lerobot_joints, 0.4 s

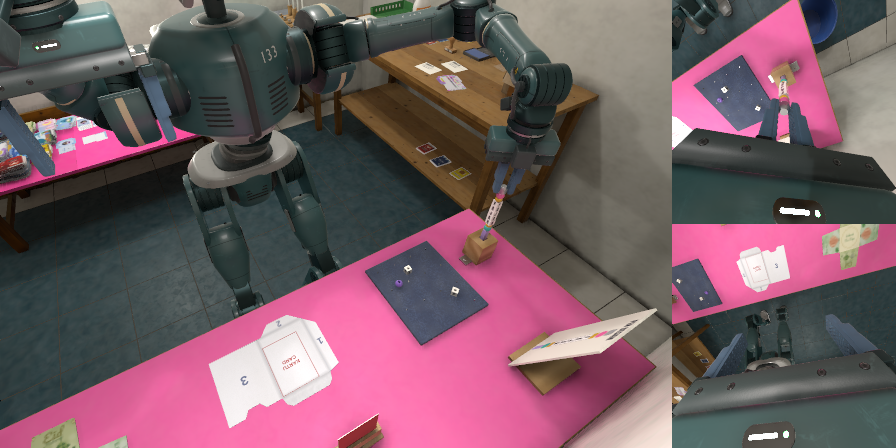R joints 152 34 -122 81 -44 106 -141, 416 -221 487, 0 0 -100, 0 -100 0, 110. L joints 116 62 -116 89 -78 87 -14, 483 385 217, 1 0 -100, 63 78 1, 15. Torso joints 375. Base. Camera 817 -159 702, -61 31 -73, 47 88 -3
{"right_j1.pos": 151.5, "right_j2.pos": 34.2, "right_j3.pos": -122.2, "right_j4.pos": 81.2, "right_j5.pos": -43.8, "right_j6.pos": 105.9, "right_j7.pos": -140.9, "right_grip.pos": 100, "left_j1.pos": 115.9, "left_j2.pos": 61.5, "left_j3.pos": -115.9, "left_j4.pos": 89.4, "left_j5.pos": -78.2, "left_j6.pos": 87.2, "left_j7.pos": -14.2, "left_grip.pos": 14, "t1.pos": 375.5, "forward.pos": 0.0, "left.pos": 0.0, "turn_left.pos": 0.0}

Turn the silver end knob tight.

{"right_j1.pos": 151.5, "right_j2.pos": 34.3, "right_j3.pos": -122.2, "right_j4.pos": 81.5, "right_j5.pos": -43.9, "right_j6.pos": 105.6, "right_j7.pos": -140.8, "right_grip.pos": 100, "left_j1.pos": 113.6, "left_j2.pos": 61.7, "left_j3.pos": -113.0, "left_j4.pos": 89.2, "left_j5.pos": -79.4, "left_j6.pos": 88.3, "left_j7.pos": -63.7, "left_grip.pos": 11, "t1.pos": 377.1, "forward.pos": 0.0, "left.pos": 0.0, "turn_left.pos": 0.0}
